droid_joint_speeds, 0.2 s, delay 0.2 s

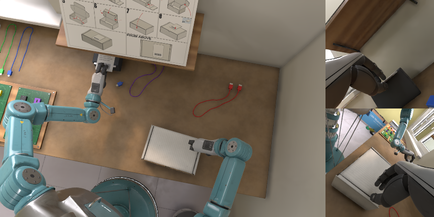R joints 68 0 -40 39 71 -94 -91, 540 -39 126, 0 -1 -100, -46 89 0, 20, tips 15 29 124, 21 64 125, 4 65 125. L joints 32 59 -75 88 -48 -80 133, 503 497 80, 66 49 -57, -46 -34 -82, 7, tips 15 -36 124, 21 -57 126, 4 -58 125. Torso joints 304. Base. Camera 367 -3 1286, 16 16 -98, 71 -70 0

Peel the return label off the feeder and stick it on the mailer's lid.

[0.00, 0.00, 0.00, -0.01, 0.00, 0.00, 0.00, 0.79, 0.000, 0.000, 0.000, 0.000, 0.000, 0.000, 0.000, 0.000, 0.000, 0.00, 0.00, 0.00, 0.01, 0.00, 0.00, 0.00, 1.00, -0.001, -0.010, 0.001, 0.000, -0.016, -0.004, 0.000, 0.018, 0.000, 0.000, 0.000, 0.000, 0.00]
